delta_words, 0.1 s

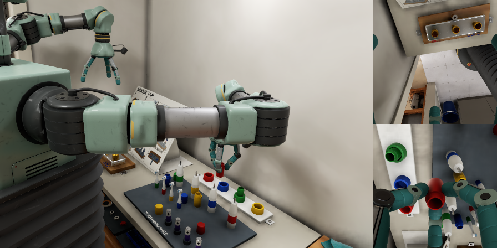R 142 438 836, 0 100 0, -99 0 -15, 19, tips 0 -17 146, 16 9 146, -15 9 146. L -331 256 1212, 0 100 0, 85 0 -52, 142, tips 0 82 147, 71 -41 147, -71 -41 147. Base. Camera 593, 2 34 94, 100 -7 0

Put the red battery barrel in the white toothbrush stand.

R left 9 down 27 away 71 tipaway 0 close 15t500508496i489494495m510493495 L tipaway 0 B500500500
